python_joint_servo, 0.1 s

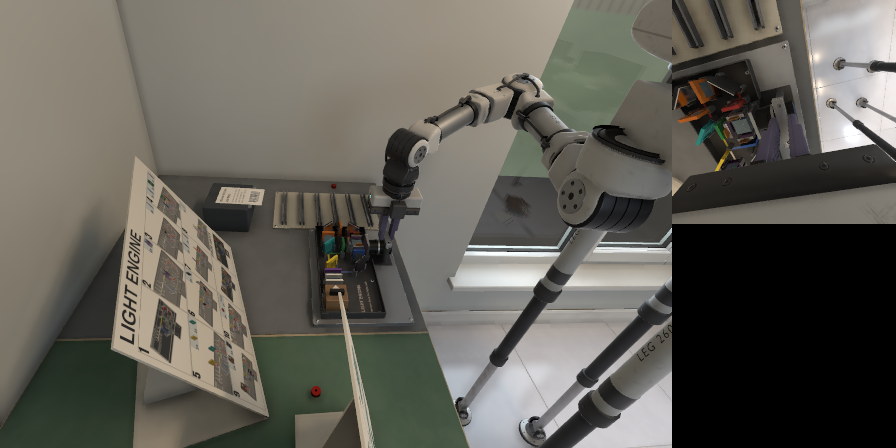R joints 82 100 -96 134 94 -79 126, 575 -96 880, 0 0 -100, -97 -25 0, 13. Torso joints 629. Base. Camera 636 575 1389, 8 -80 -60, -98 -17 10
arm.servo_j([1.432, 1.752, -1.669, 2.331, 1.636, -1.376, 2.201])
arm.gripper.move(0.013)
torso.move(0.629)
base.move(0.000, 0.000, 0.000)

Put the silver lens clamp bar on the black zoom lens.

arm.servo_j([1.427, 1.742, -1.695, 2.331, 1.610, -1.364, 2.206])
arm.gripper.move(0.000)
